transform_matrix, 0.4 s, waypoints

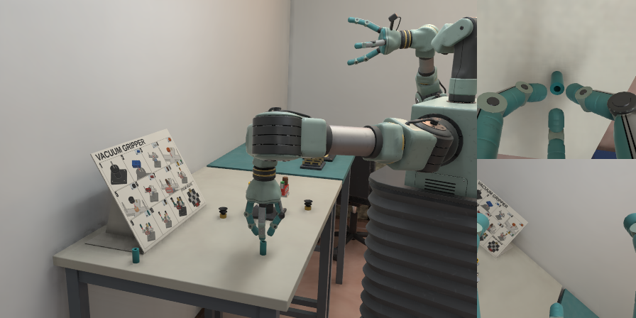R 424 -217 561, 82 57 -7, 58 -81 12, 142, tips 0 -82 147, 71 41 147, -71 41 147. L 399 324 64, -1 0 -100, -49 -87 0, 24, tips 0 20 147, 17 -10 146, -17 -10 147. Base. Camera -241 1242 538, 60 -76 -24, -78 -62 1
right matrix: -0.012 0.578 0.816 0.424 0.141 -0.807 0.573 -0.217 0.990 0.122 -0.072 0.561; gripper: 0.142; thumb: 0.000 -0.082 0.147; index: 0.071 0.041 0.147; middle: -0.071 0.041 0.147
left matrix: 0.872 -0.490 -0.007 0.399 -0.490 -0.872 0.002 0.324 -0.007 0.001 -1.000 0.064; gripper: 0.024; thumb: 0.000 0.020 0.147; index: 0.017 -0.010 0.146; middle: -0.017 -0.010 0.147
base: 0.000 0.000 0.000

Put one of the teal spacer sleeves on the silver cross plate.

right matrix: -0.014 0.577 0.816 0.424 0.141 -0.807 0.573 -0.217 0.990 0.123 -0.070 0.561
left matrix: 0.872 -0.490 -0.007 0.400 -0.490 -0.872 0.003 0.322 -0.007 0.001 -1.000 0.064; gripper: 0.025; index: 0.017 -0.009 0.146; middle: -0.018 -0.010 0.147
